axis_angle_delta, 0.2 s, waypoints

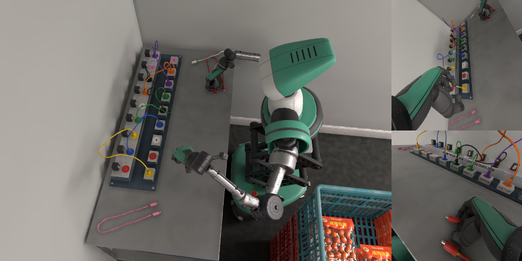R 380 -246 -2, -12 45 -88, 96 27 1, 4, tips 17 33 107, 18 60 108, 6 43 74, -10 40 66, -21 39 59. L 480 354 279, 23 11 -97, -43 90 0, 12, tips 17 -28 107, 17 -66 108, 6 -44 74, -10 -40 66, -21 -39 60. Base. Camera 368 874 1412, 6 -51 -86, -100 -8 -2

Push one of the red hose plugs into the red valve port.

right position: 0.0 0.0 0.0; gripper: 0.0; thumb: 0.2 1.3 -0.8; index: 0.3 -1.4 -0.9; middle: 0.0 0.0 -0.3; ring: 0.0 0.0 -0.3; little: 0.0 0.0 -0.2
left position: 0.0 0.0 0.0; thumb: 0.0 0.0 0.0; index: 0.0 0.0 0.0; middle: 0.0 0.0 0.0; ring: 0.0 0.0 0.0; little: 0.0 0.0 0.0
base: 0.0 0.0 0.0
